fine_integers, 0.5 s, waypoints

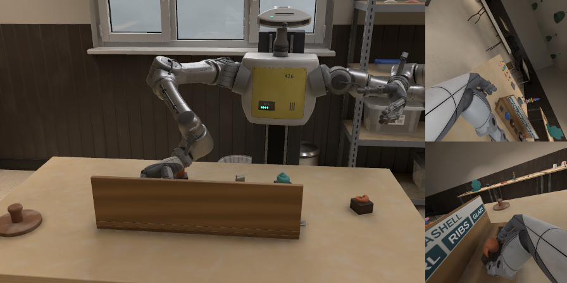R 865 -316 41, 77 5 -64, 6 -100 -1, 26, tips 14 20 134, 16 75 135, 7 49 68, -11 47 61. L 536 289 258, 48 -88 -6, -79 -46 41, 104, tips 9 10 133, 25 -112 135, 6 -113 135, -11 -113 131. Base. Camera 1819 18 601, -92 -16 -36, -17 99 -1
86543,-31642,4143,-28117,-871,-13237,2569,1355,1970,13362,1628,7450,13519,691,4869,6770,-1087,4654,6060,53562,28924,25817,16965,-5742,12337,10370,877,987,13310,2492,-11248,13484,647,-11252,13532,-1140,-11326,13128,0,0,0

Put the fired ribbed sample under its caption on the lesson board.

85979,-31611,5321,-28108,-989,-13183,2898,1331,1721,13356,1629,7671,13510,693,4819,6748,-1086,4662,6062,53636,28923,25778,16970,-5752,12341,10370,877,987,13310,2493,-11248,13484,647,-11251,13532,-1140,-11326,13128,0,4,2
